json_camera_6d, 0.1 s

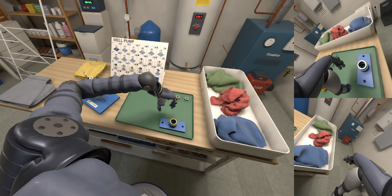R 537 133 301, 0 68 73, 59 -59 55, 96, tips 15 -12 123, 21 106 124, 4 106 125, -13 107 122, -28 104 102. L 101 50 621, 0 68 73, -93 26 -24, 55, tips 15 -12 125, 24 -82 125, 6 -82 125, -10 -40 66, -21 -39 59. Base. Head 36 47. Camera 585, 0 -68 -73
{"right": {"position": [0.537, 0.133, 0.301], "rotation": [-0.810, -0.429, 0.399, 0.586, -0.593, 0.552], "gripper": 0.096, "thumb": [0.015, -0.012, 0.123], "index": [0.021, 0.106, 0.124], "middle": [0.004, 0.106, 0.125], "ring": [-0.013, 0.107, 0.122], "little": [-0.028, 0.104, 0.102]}, "left": {"position": [0.101, 0.050, 0.621], "rotation": [0.355, 0.686, -0.636, -0.935, 0.258, -0.243], "gripper": 0.055, "thumb": [0.015, -0.012, 0.125], "index": [0.024, -0.082, 0.125], "middle": [0.006, -0.082, 0.125], "ring": [-0.010, -0.040, 0.066], "little": [-0.021, -0.039, 0.059]}, "base": [0.000, 0.000, 0.000], "head": [0.627, 0.822]}

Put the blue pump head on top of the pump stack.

{"right": {"position": [0.537, 0.133, 0.301], "rotation": [-0.810, -0.430, 0.399, 0.586, -0.592, 0.552], "gripper": 0.096, "thumb": [0.015, -0.012, 0.123], "index": [0.021, 0.106, 0.124], "middle": [0.004, 0.106, 0.125], "ring": [-0.013, 0.107, 0.122], "little": [-0.028, 0.104, 0.102]}, "left": {"position": [0.124, 0.074, 0.620], "rotation": [0.262, 0.707, -0.657, -0.965, 0.194, -0.177], "gripper": 0.055, "thumb": [0.015, -0.012, 0.125], "index": [0.024, -0.082, 0.126], "middle": [0.006, -0.082, 0.125], "ring": [-0.010, -0.040, 0.066], "little": [-0.021, -0.039, 0.059]}, "base": [0.000, 0.000, 0.000], "head": [0.626, 0.822]}
